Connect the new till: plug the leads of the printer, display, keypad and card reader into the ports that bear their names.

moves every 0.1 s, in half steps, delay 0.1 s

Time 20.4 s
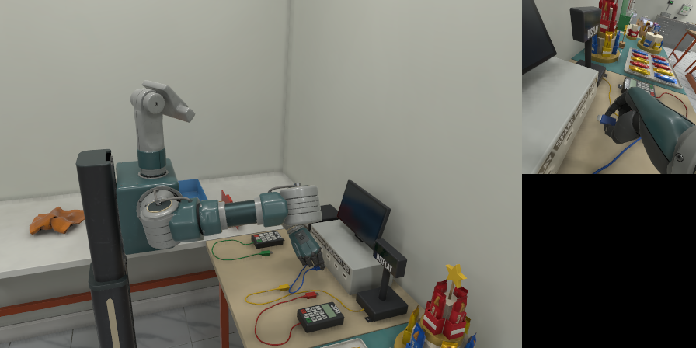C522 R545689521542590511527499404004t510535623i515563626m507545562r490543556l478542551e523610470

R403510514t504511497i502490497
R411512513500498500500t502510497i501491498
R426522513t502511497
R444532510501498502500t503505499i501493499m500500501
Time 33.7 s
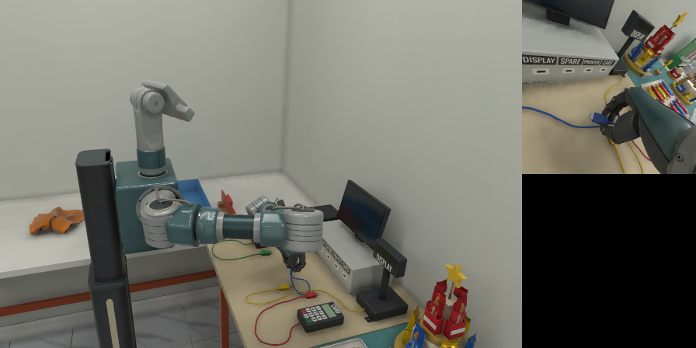C522 R529689517508599507581497441012t515532624i524560626m506558624r490543556l478541551e524616454

R511498495503536498500e500476522
R512498496503536498500e500478522
R514500495502536499500e499474523
R512502496502536499500e499480523
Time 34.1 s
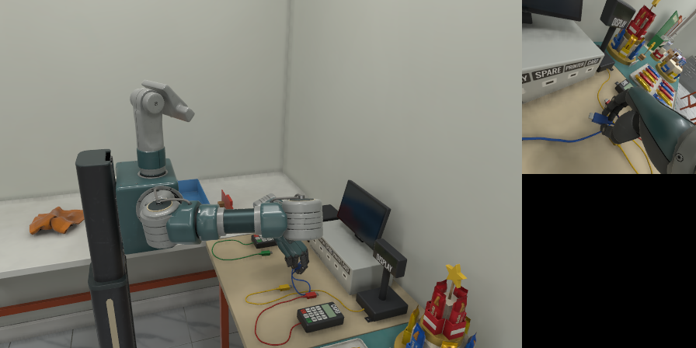C522 R532689516511599506561498421012t515532624i524560626m506558625r490543556l478541551e524611459

R513500498502536499500e500492517
R513500498504536499500e501504512
R513502501504536499500e500500514
R511500502502534499500e499490520
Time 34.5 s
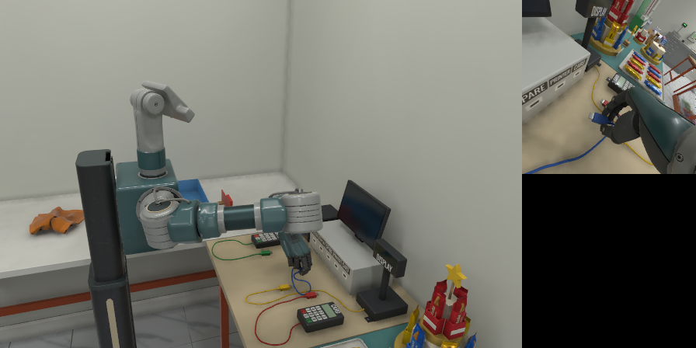C522 R536690515513599505538500407012t515532624i524560626m506558625r490543556l478541551e524610463

R509500503502528499500e498490518
R508500504502522499500e500502507
R509500503502514499500e501508502
R509500503500506500500e501504504
